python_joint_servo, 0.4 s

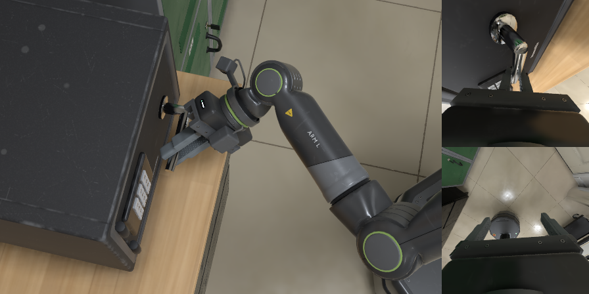R joints 48 11 67 13 -114 8, 641 -234 1099, 0 0 -100, 0 -100 0, 110. L joints 6 39 88 -22 -86 -28, 448 646 1049, 10 87 -49, -42 -41 -81, 17. Torso joints 920. Camera 121 753 2104, 27 -16 -95, -53 -85 -1
right.servo_j([0.837, 0.193, 1.178, 0.231, -1.993, 0.140])
right.gripper.move(0.110)
left.servo_j([0.099, 0.674, 1.534, -0.377, -1.508, -0.490])
left.gripper.move(0.017)
torso.move(0.920)

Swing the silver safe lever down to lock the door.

right.servo_j([0.841, 0.190, 1.170, 0.228, -1.990, 0.140])
left.servo_j([0.086, 0.698, 1.529, -0.287, -1.460, -0.420])
left.gripper.move(0.000)
